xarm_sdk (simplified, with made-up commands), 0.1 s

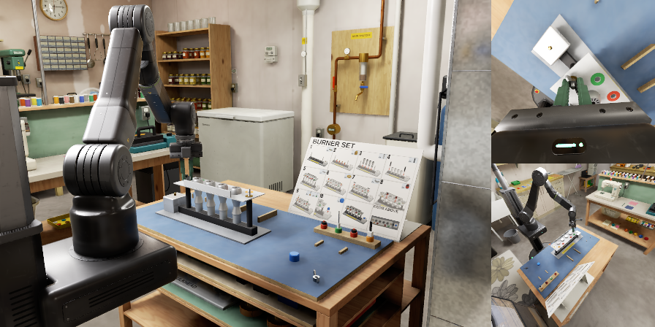R 515 264 157, 0 0 -100, 79 -61 0, 14. Base. Camera -365 -853 524, 71 67 -22, 68 -73 -2
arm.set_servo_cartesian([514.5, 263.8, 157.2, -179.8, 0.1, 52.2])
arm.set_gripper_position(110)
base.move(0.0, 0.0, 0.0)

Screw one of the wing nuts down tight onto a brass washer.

arm.set_servo_cartesian([514.4, 264.7, 157.4, -179.8, 0.2, 31.7])
arm.set_gripper_position(72)
